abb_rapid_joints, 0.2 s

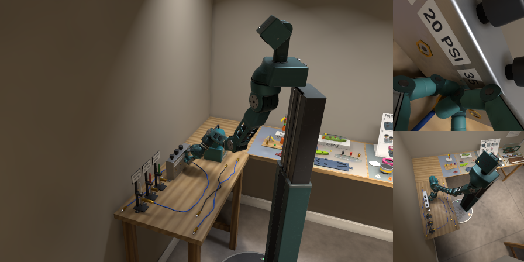R joints 64 24 60 43 -87 3, 431 -392 909, 70 -34 -63, -10 -92 39, 4, tips 0 -7 135, -17 -10 118, -4 2 135. Torso joints 805. Base. Camera 418 1358 1930, -3 -90 -43, -100 3 1
MoveAbsJ [63.7,23.8,59.7,42.9,-86.9,3.2], vmax, fine, tool0;
g_MoveTo 4.1;
Set_thumb [0.0,-7.3,135.1];
Set_index [-16.6,-9.6,118.0];
Set_middle [-4.1,2.3,135.0];
Set_torso [805.5];
Set_base [0.0,0.0,0.0];

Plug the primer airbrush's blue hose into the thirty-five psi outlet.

MoveAbsJ [63.4,24.1,59.8,43.4,-86.3,2.8], vmax, fine, tool0;
g_MoveTo 0.0;
Set_thumb [0.0,-4.2,134.0];
Set_index [-0.7,-0.7,134.8];
Set_middle [1.0,-0.7,133.0];
